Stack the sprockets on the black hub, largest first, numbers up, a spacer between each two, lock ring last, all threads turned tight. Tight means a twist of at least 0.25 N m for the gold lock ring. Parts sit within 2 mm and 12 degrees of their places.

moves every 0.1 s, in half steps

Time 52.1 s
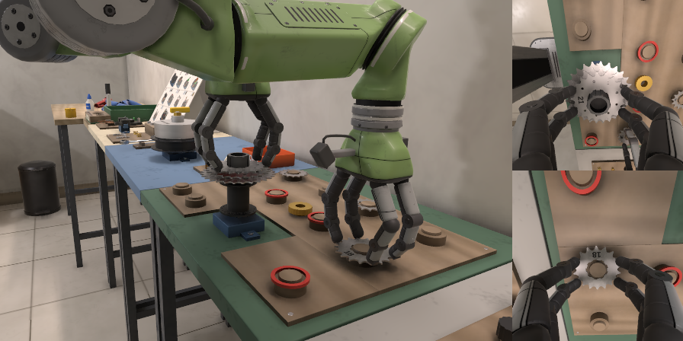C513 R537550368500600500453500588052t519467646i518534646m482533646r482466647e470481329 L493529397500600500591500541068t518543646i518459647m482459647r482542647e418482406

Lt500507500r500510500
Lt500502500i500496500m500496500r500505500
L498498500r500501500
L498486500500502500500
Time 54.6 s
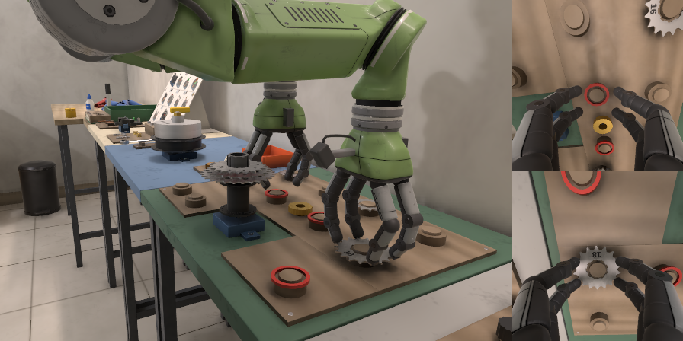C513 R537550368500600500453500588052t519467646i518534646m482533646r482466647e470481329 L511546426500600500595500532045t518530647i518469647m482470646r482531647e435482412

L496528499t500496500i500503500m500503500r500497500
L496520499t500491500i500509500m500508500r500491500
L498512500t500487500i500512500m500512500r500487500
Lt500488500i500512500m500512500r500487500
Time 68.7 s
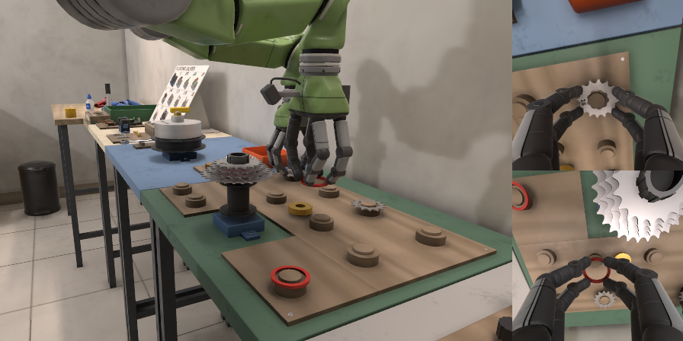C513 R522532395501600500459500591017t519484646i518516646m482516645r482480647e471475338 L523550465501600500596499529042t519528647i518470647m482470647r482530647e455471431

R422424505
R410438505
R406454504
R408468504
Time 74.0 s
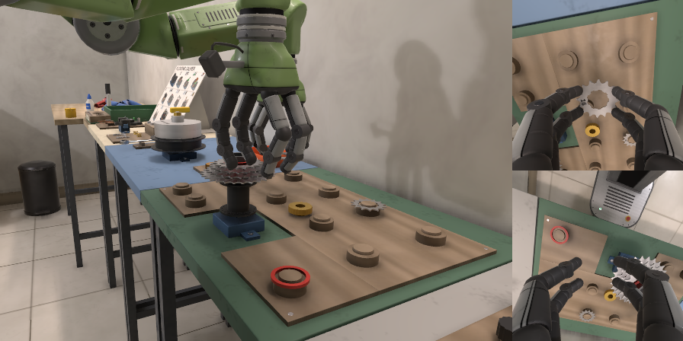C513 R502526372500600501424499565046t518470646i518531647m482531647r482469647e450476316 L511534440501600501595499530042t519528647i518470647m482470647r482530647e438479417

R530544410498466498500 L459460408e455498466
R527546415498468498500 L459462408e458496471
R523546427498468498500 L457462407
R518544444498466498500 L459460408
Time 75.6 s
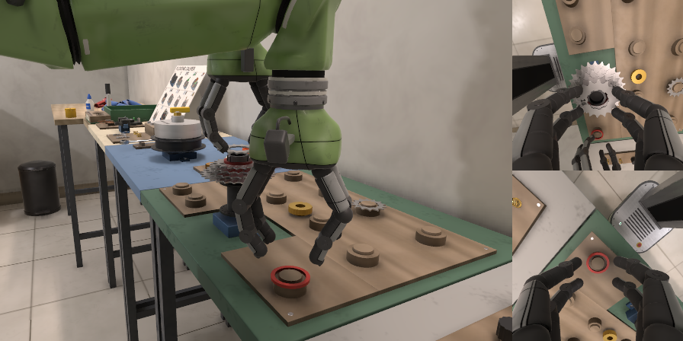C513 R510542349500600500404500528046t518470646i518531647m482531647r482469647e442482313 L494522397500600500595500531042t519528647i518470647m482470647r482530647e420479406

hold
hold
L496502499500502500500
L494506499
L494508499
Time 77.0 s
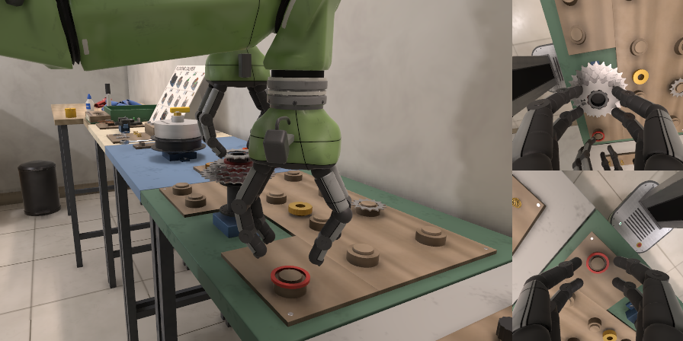C513 R510542349500600500404500528046t518470646i518531647m482531647r482469647e442482313 L493524397500600500595500530042t519528647i518470647m482470647r482530647e419480406

L498500498
hold
L498502500
hold
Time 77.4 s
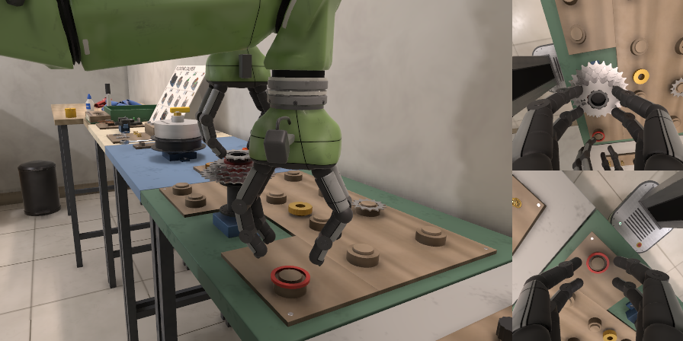C513 R510542349500600500404500528046t518470646i518531647m482531647r482469647e442482313 L493525397500600500595500530042t519528647i518470647m482470647r482530647e419480406

L498502502
hold
L498500500
hold
hold
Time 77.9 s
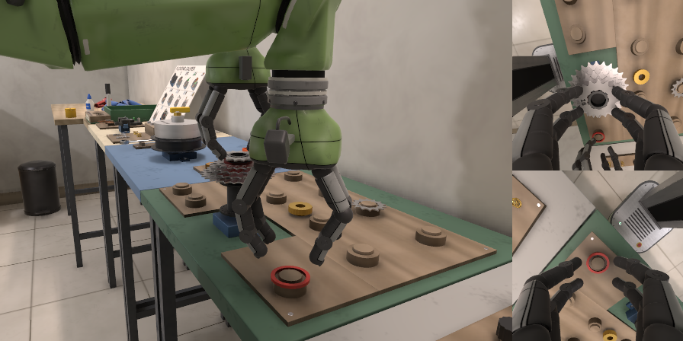C513 R510542349500600500404500528046t518470646i518531647m482531647r482469647e442482313 L493525397500600500595500530042t519528647i518470647m482470647r482530647e419480406

R498512502 L498502500
R498526502 L498506500
R498534502 L498506500t500493498i500512497m500512497r500487496
R498532502t500502501i500497500m500497500r500504500 Lt500503499i500500499m500500499r500499498
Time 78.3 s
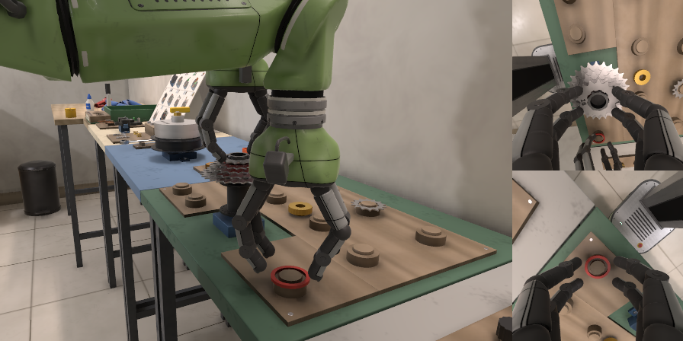C513 R510547349500600500404500528046t518470646i518531647m482530647r482469647e442483313 L493526397500600500595500530042t519528647i518470647m482470647r482531647e419481406

R498524502t500508501i500491500m500491500r500509500 L498500500t500510500i500492500m500492500r500507500
R498514500t500512500i500487500m500487500r500513500 Lt499511500i500490500m500490500r500509500
Rt500513500i500487500m500487500r500513500
Rt500504499i500496499m500496499r500505499 Li500496500m500496500r500504500
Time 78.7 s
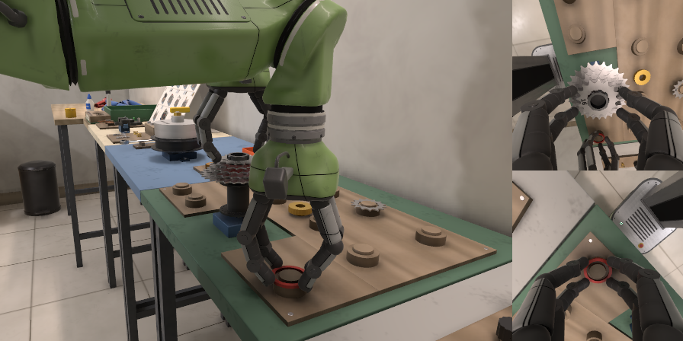C513 R510550350501600500404500528025t518481648i518521648m482521648r482480648e442483314 L493526397500600500595500530061t518539646i518462647m482462647r482539647e419481406

R498500500t500506497i500491496m500491496r500509496 Lr500501500
hold
Rt500505498i500493497r500507497
Rt500504499i500492498m500492498r500509497
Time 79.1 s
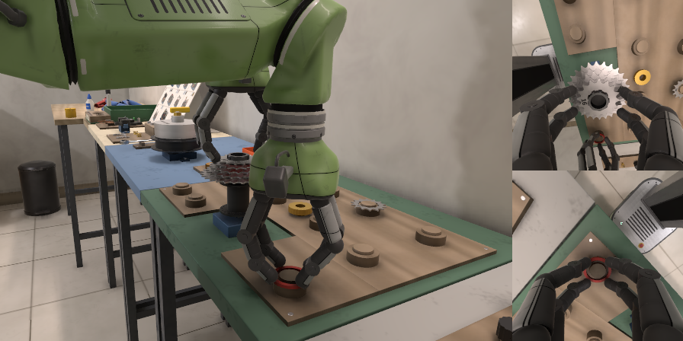C513 R510550350501600500404501528020t519484645i518519645m482518645r482481646e442483314 L493526397500600500595500530062t518539646i518461647m482461647r482539647e419481406

R498500500t500505499i500491498m500491498r500510497 L498498502
R496490499t500506498i500489497m500490497r500512496 L497488504
R496474501t500507498i500488496m500489496r500513496 L494478509
R493450517t500508497i500487495m500487495r500514495 L484478534
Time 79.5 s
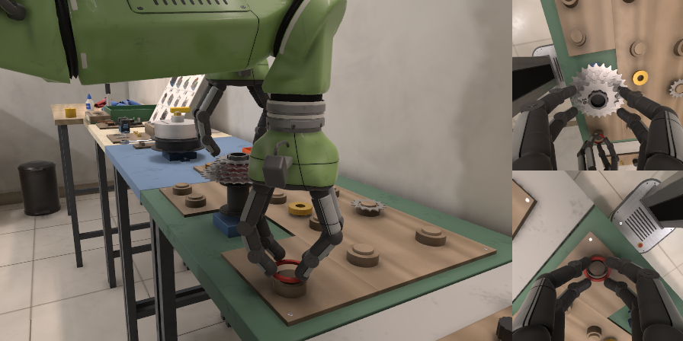C513 R510547350500600500404500528020t519483646i518519646m482517646r482482646e442483313 L493524398500600500595500530062t518539646i518461647m482461647r482539647e418480406

R486430534t499509497i500485495m500486495r500515495 L471484562
R478426557t499510496i500484494m500486494r500516494 L461488587
R473432574 L456494602
R469442588 L453498608
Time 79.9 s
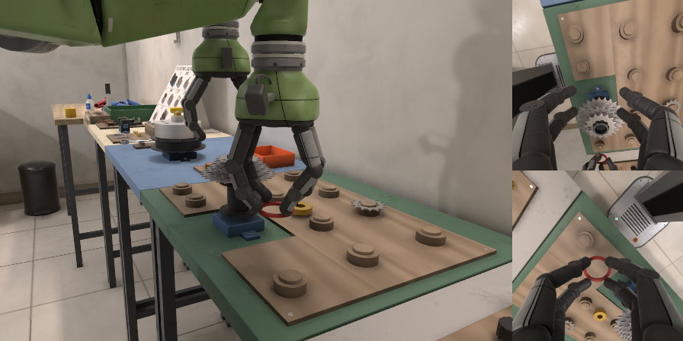C513 R505531363501600500404501528020t519483646i518519646m482517646r482482646e446479313 L484521418500600499595500530062t518539646i518461647m482461647r482539647e411478408

R468450592 L455500606
R468456594 L456502604
R467458596 L458502600
R468462592e538488551 L463502585
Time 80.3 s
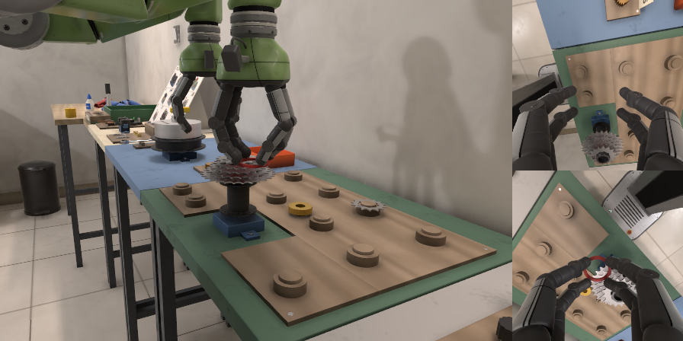C513 R498522383501600500404501528020t519483646i518519646m482517646r482482646e454476320 L475522439500600499595500530062t518539646i518461647m482461647r482539647e408477407

R469470584 L470500566
R476486569 L480498545
R481502550 L487500526
R489512527 L494500511
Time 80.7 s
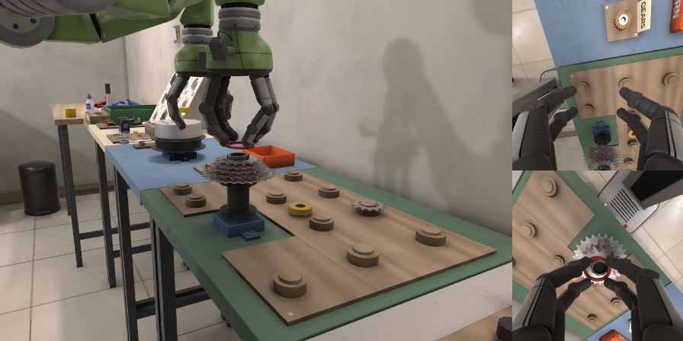C513 R494520397501600500404501528020t519483646i518519646m482517646r482482646e459474329 L471522448500600499595500530062t518539646i518461647m482461647r482539647e408477407

R495516507
L498498498
hold
R500500498500500500500
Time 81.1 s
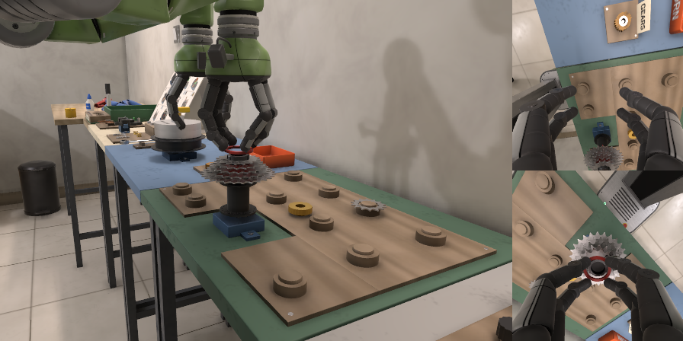C513 R493522397501600500404501528020t519483646i518519646m482517646r482482646e459475329 L471522448500600500595500530062t518539646i518461647m482461647r482539647e408477407

hold
hold
hold
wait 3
R497498495
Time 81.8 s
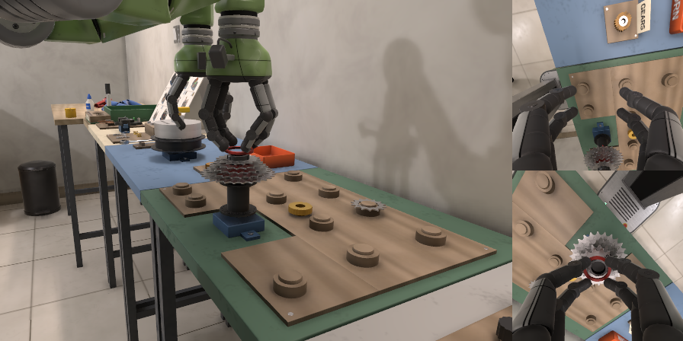C513 R494522397500600500404501528020t519483646i518519646m482517646r482482646e459475330 L471522448500600500595500530062t518539646i518461647m482461647r482539647e408477407

hold
hold
hold
R498500502
R497502506
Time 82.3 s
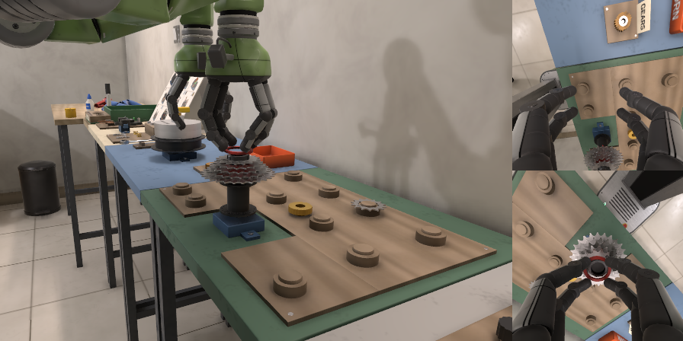C513 R493522397500600500404501528020t519483646i518519646m482517646r482482646e459475329 L471522448500600500595500530062t518539646i518461647m482461647r482539647e408477407

R497504504
R498504500
R498506498
R498506498 L498498498
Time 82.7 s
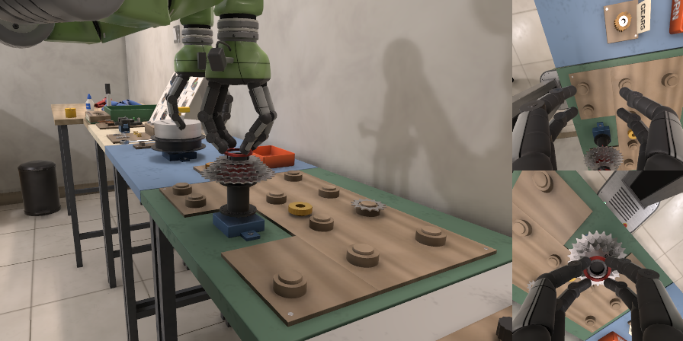C513 R493523398500600500404501528020t519483646i518519646m482517646r482482646e459475330 L471522448500600500595500530062t518539646i518461647m482461647r482539647e408477407

R498508498
R498506498
R498504498
hold
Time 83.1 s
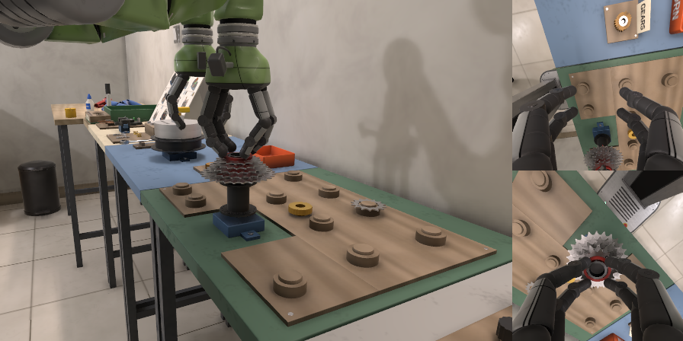C513 R493525398500600500404500528020t519483646i518519646m482517646r482482646e459476330 L471522448500600500595500530062t518539646i518461647m482461647r482539647e408477407

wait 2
R498500500
R498502500i500485494
R498502498t499505498i500490496m500492497r500510496
R498502498t499496500i500501499m500503500r500499499
Rt500490501i500508501m500510501r500491501
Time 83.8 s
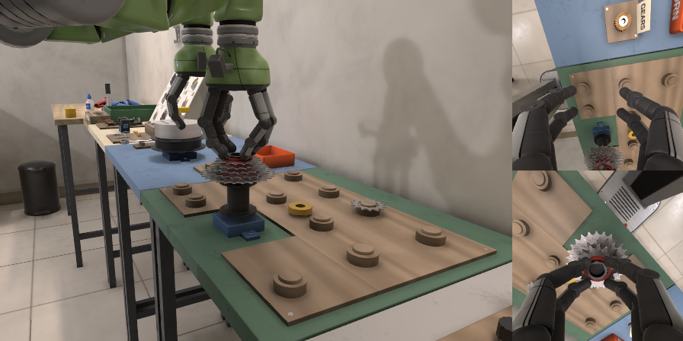C513 R493525398501600500404501528020t518483646i518519646m482517646r482482646e459476330 L471522448500600500595500530062t518539646i518461647m482461647r482539647e408477407

Rt500489501i500510501m500512501r500490501
Rt500490501m500509501r500491501
Rt500496500r500496500
R500498498500498500500i500503500m500502500r500497500
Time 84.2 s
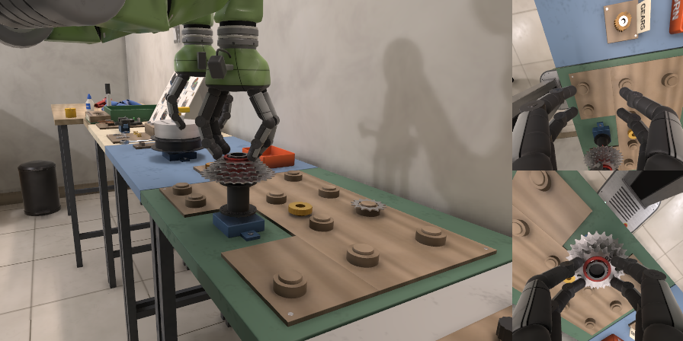C513 R493525398500600500404501528041t518471647i518527647m482527647r482472647e459476330 L471522448500600500595500530062t518539646i518461647m482461647r482539647e408477407

R500486498500494500500t500494500i500507500m500507500r500493500
R504472501500488500500t500491500i500510500m500510500r500490500
R527468507500480500500
R555476513500472500500
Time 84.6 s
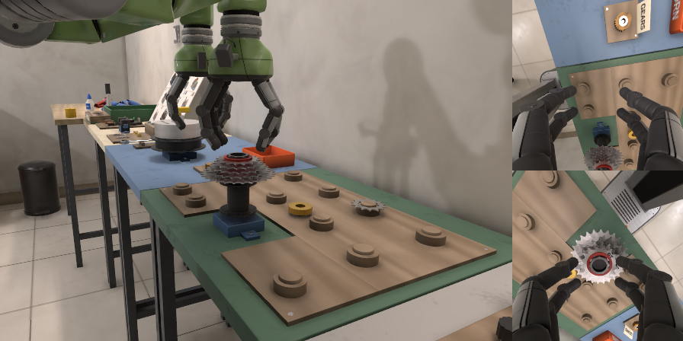C513 R496521398500600500402500519057t518463647i518536647m482536647r482464647e461475332 L471522448500600500595500530062t518539646i518461647m482461647r482539647e408477407

R582494520500470500500
R601512524500470500500
R609524525500470500500
R607530525500470498500
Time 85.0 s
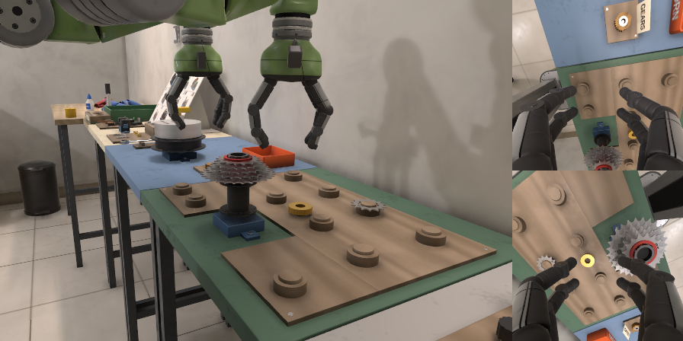C513 R516523403499600499400499497060t518462647i518538647m482537647r482462647e471474343 L471522448500600500595500530062t518539646i518461647m482461647r482539647e408477407

R605532524503470496500
R605534524503470496500
R601538524502470498500
R592544522500470498500
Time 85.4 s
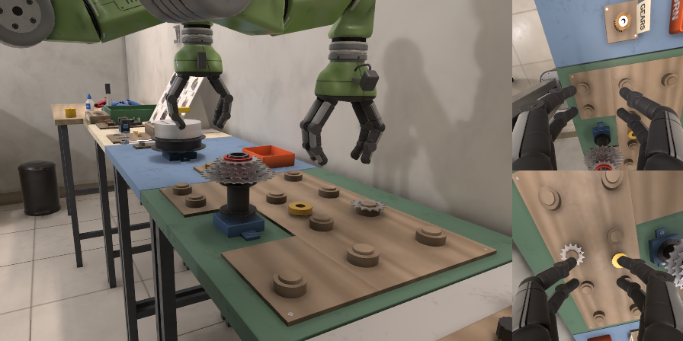C513 R538530409499600499403499475060t518462647i518538647m482538647r482462647e486471353 L471522448500600500595500530062t518539646i518461647m482461647r482539647e408477407

R570548516501470496500
R549548510503472496500
R524538504503476496500
R508524499503482496500
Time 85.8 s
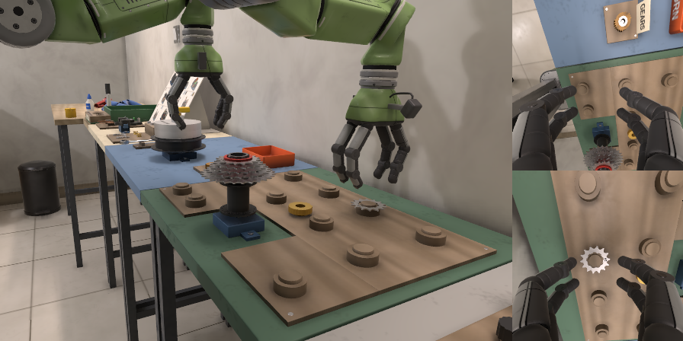C513 R550539412499600499409499458060t518462647i518538647m482538647r482462647e495467359 L472522448500600500595500530062t518539646i518461647m482461647r482539647e408477407

R498512498
R498504500500498498500
hold
hold
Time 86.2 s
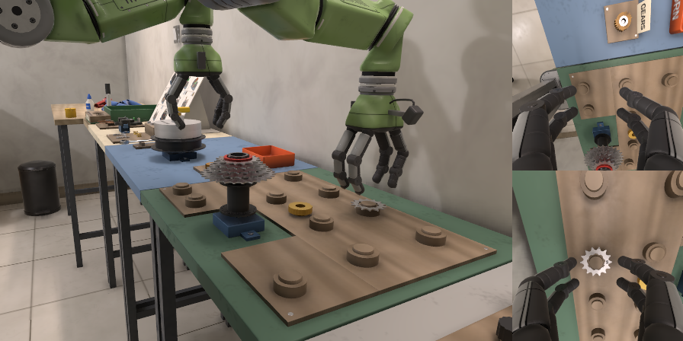C513 R550542412500600499412500452060t518462647i518538647m482538647r482462647e495468359 L471522448500600500595500530062t518539646i518461647m482461647r482539647e408477407

hold
hold
R500512498
R503524496
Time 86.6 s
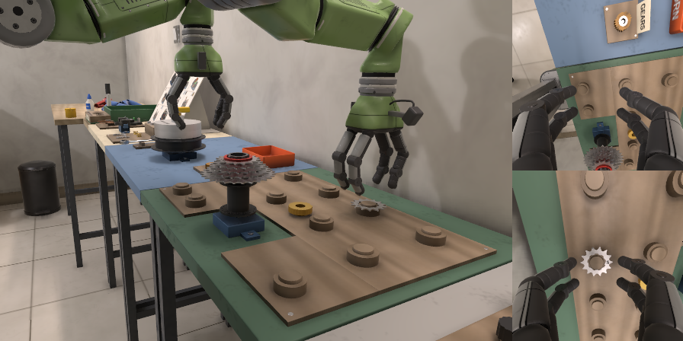C513 R550543412500600499412500452060t518462647i518538647m482538647r482462647e495468359 L471522448500600500595500530062t518539646i518461647m482461647r482539647e408477407

R503532496500502500500
R500530498t500503500i500497500m500497500r500503500
R500524498t500508500i500492500m500492500r500508500
R500514500t500512500i500488500m500488500r500512500
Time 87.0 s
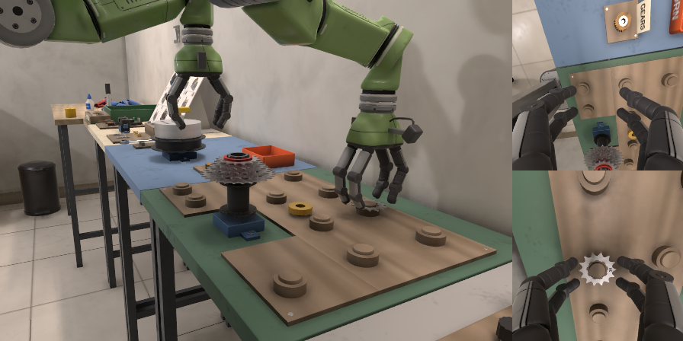C513 R551549412500600499412500453054t518465647i518535647m482535647r482465647e497467361 L471522448500600500595500530062t518539646i518461647m482461647r482539647e408477407

Rt500512500i500488500m500488500r500512500
Rt500511500i500488500m500488500r500512500
Rt500502499i500494498m500494498r500505498
Rt500505498i500490497m500489497r500510497
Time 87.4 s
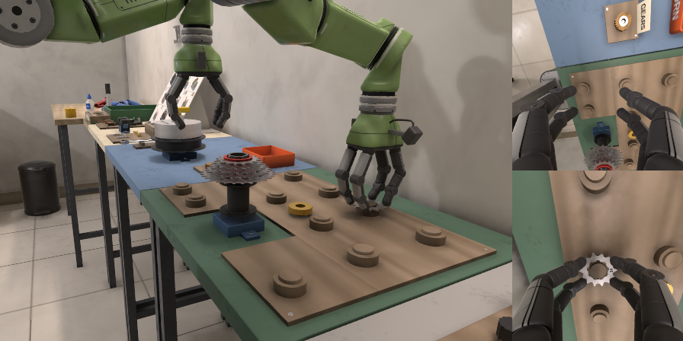C513 R551550412500600500412500453034t519476647i518526647m482526647r482474647e497466361 L471522448500600500595500530062t518539646i518461647m482461647r482539647e408476407

Rt500508497i500487496m500487496r500513496
Rt500509498i500486497m500486497r500515497
R498500498t500510498i500485496m500485496r500516496
R497492495t500511497i500483495m500483495r500517495
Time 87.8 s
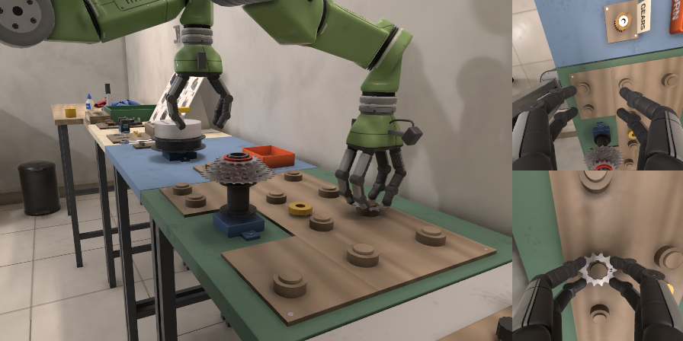C513 R551550412500600500412500453034t519476646i518526647m482525647r482474647e497467361 L471522448500600500595500530062t518539646i518461647m482461647r482539647e408477407

R493478495t500512497i500481495m500482495r500518495
R481454495t499513496i500480494m500481494r500520494
R459438489
R436434483
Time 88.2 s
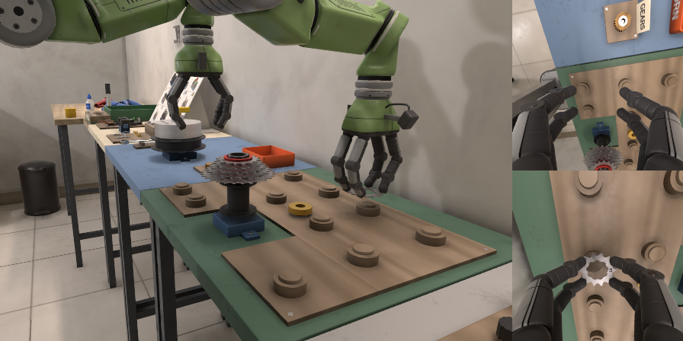C513 R547542411501600500412500453034t519476647i518526647m482525647r482474647e492470357 L472522448500600500595500530062t518539646i518461647m482461647r482539647e408477407

R419440478500498500500e442536462
R409450476
R407456476
R405458475
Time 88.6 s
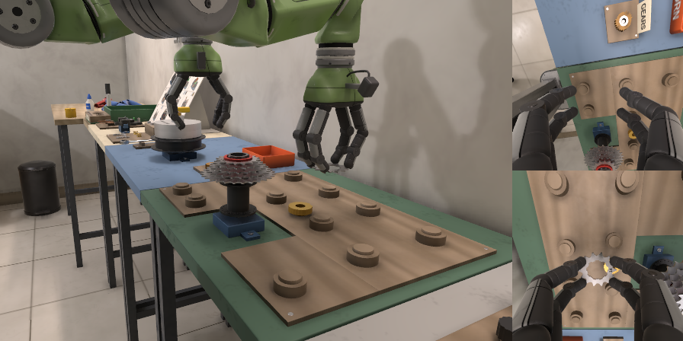C513 R529530407502600500412502453034t519476647i518526647m482525647r482474647e478477348 L471522448500600500595500530062t518539646i518461647m482461647r482539647e408477407

R405460475
R403460475
R403462475
R409468476
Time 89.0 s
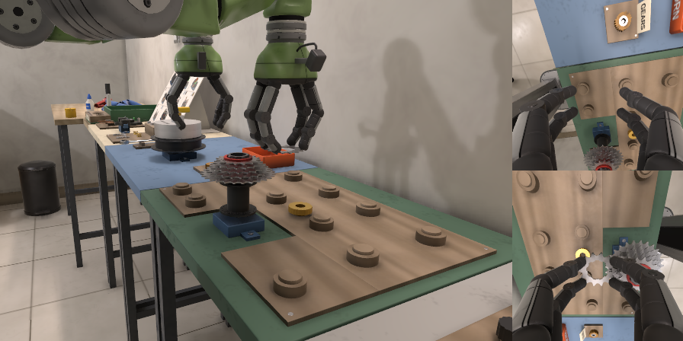C513 R512523402502600500412502453034t519476647i518526647m482525647r482474647e467478338 L471522448500600500595500530062t518539646i518461647m482461647r482539647e408477407

R417476477499498504500
R432492480
R450506485
R473516493
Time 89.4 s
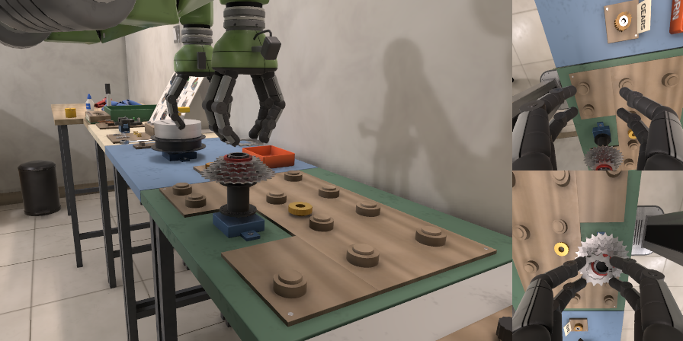C513 R495520398501600500412501452034t519476647i518526647m482525647r482474647e460477331 L471522448500600500595500530062t518539646i518461647m482461647r482539647e408477408

R489518496
hold
hold
hold
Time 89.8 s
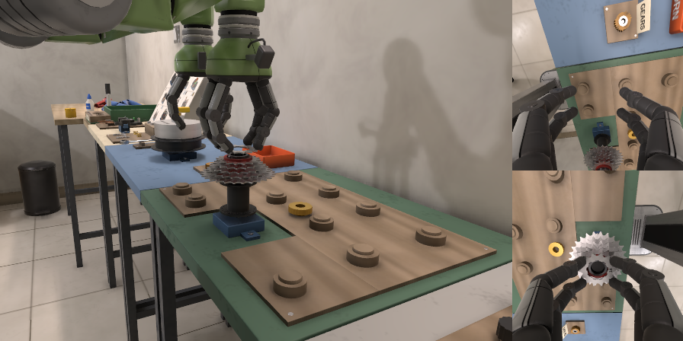C513 R494522397500600500412500452034t519476647i518526647m482525647r482474647e460478330 L471522448500600500595500530062t518539646i518461647m482461647r482539647e408477408

hold
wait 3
R498504500
R496508499
R496508499
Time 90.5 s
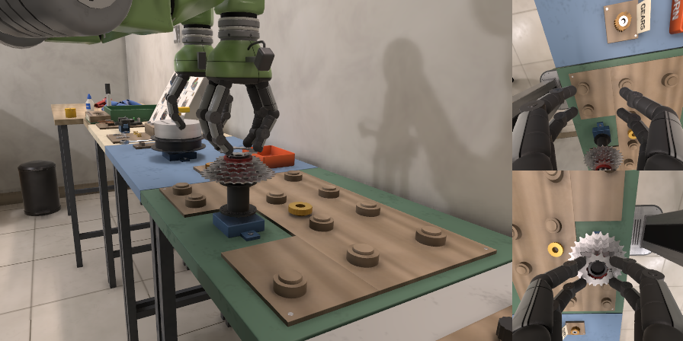C513 R493523397500600500412500452034t519476647i518526647m482525647r482474647e460478330 L471522448500600500595500530062t518539646i518461647m482461647r482539647e408477408

R498508500
R498508500
R498508498
hold
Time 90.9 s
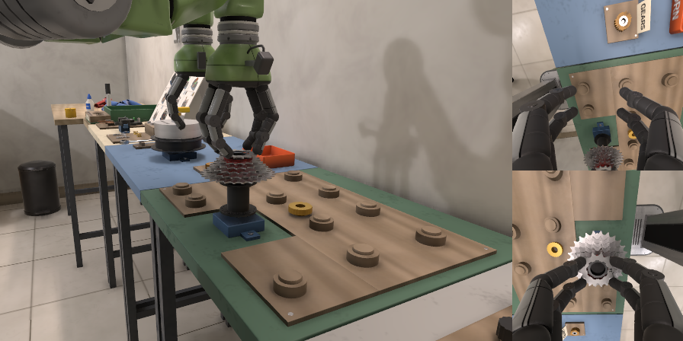C513 R493524398500600500412500452034t519476647i518526647m482525647r482474647e460479330 L471522448500600500595500530062t518539646i518461647m482461647r482539647e408477408

hold
hold
R499504496
R499502496500500500500
hold
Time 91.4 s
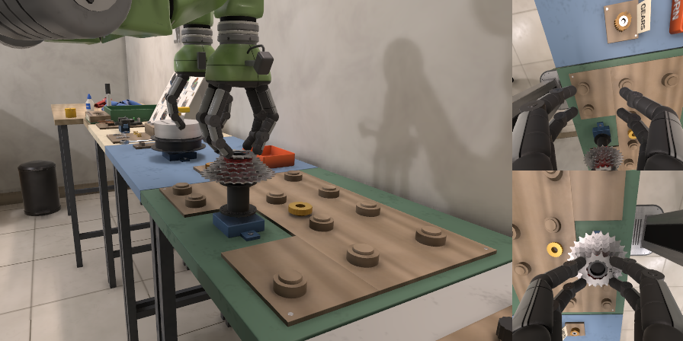C513 R493524398500600500412500452034t519476647i518526647m482525647r482474647e460479330 L471522448500600500595500530062t518539646i518461647m482461647r482539647e408477408

hold
hold
hold
R498504498
R498506498
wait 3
R498504498500498500500
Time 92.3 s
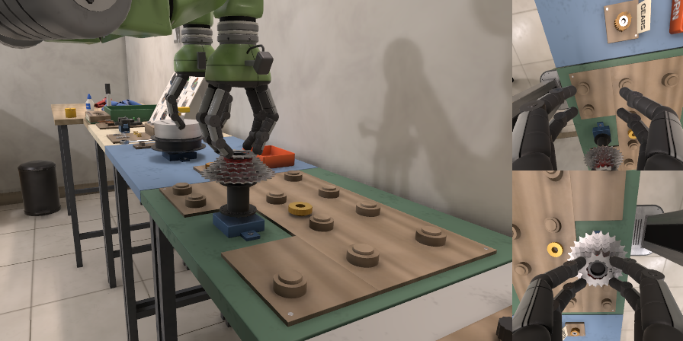C513 R493524398501600500412500452034t519476647i518526647m482525647r482474647e460479330 L471522448500600500595500530062t518539646i518461647m482461647r482539647e408477408

R498502498500496500500
R498502498500498500500
R496502497500502500500
R497502495500504500500
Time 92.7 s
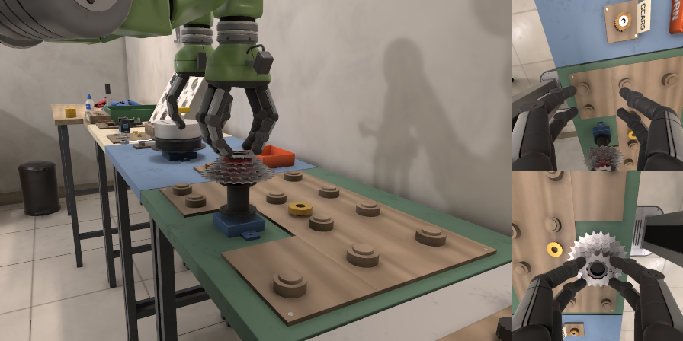C513 R493524398501600500413500452034t519476647i518526647m482525647r482474647e460479330 L471522448500600500595500530062t518539646i518461647m482461647r482539647e408477408

hold
R499502496500498500500
R501500496500494500500
R500498498500500500500
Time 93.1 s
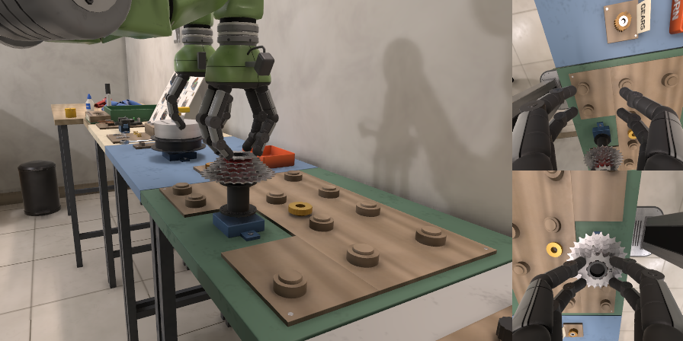C513 R493524397500600500413500450034t519476647i518526647m482525647r482474647e460479330 L471522448500600500595500530062t518539646i518461647m482461647r482539647e408477408

R500498500500508500500
R498502500500504500500
R496504497500498500500
hold
